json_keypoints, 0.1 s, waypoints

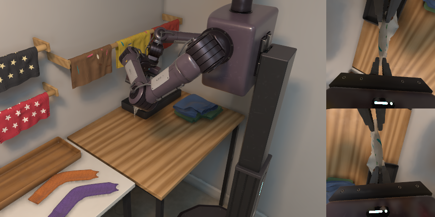R 557 -116 1035, 24 19 -95, 94 20 27, 8. L 533 -4 1034, 29 -8 -95, -94 -19 -27, 9. Base. Camera -287 1061 1822, 44 -72 -54, -84 -53 3
{"right": {"points": [528.9, -138.1, 1149.4, 544.1, -118.4, 1031.2, 570.2, -113.0, 1038.8]}, "left": {"points": [497.7, 6.1, 1148.7, 519.1, -6.3, 1030.5, 546.1, -0.8, 1038.2]}, "base": [0.0, 0.0, 0.000]}

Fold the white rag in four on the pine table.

{"right": {"points": [522.0, -103.3, 1148.5, 535.9, -82.1, 1030.5, 560.4, -74.8, 1037.7]}, "left": {"points": [479.1, 37.6, 1148.1, 503.0, 27.6, 1030.2, 527.8, 34.9, 1037.6]}, "base": [0.0, 0.1, 0.001]}
